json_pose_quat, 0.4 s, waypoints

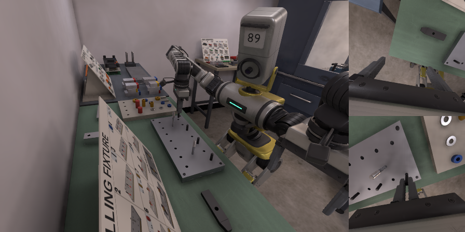R 314 -159 58, 0 0 -100, -26 -97 0, 9. L 336 391 154, 0 0 -100, 0 -100 0, 110. Base. Camera 702 474 449, -43 -75 -50, -88 47 6
{"right": {"position": [0.314, -0.159, 0.058], "rotation": [0.001, -0.991, 0.132, 0.001], "gripper": 0.009}, "left": {"position": [0.336, 0.391, 0.154], "rotation": [0.000, -1.000, 0.000, -0.001], "gripper": 0.110}, "base": [0.000, 0.000, 0.000]}

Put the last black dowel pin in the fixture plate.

{"right": {"position": [0.314, -0.159, 0.055], "rotation": [-0.001, -0.991, 0.134, -0.001], "gripper": 0.000}}
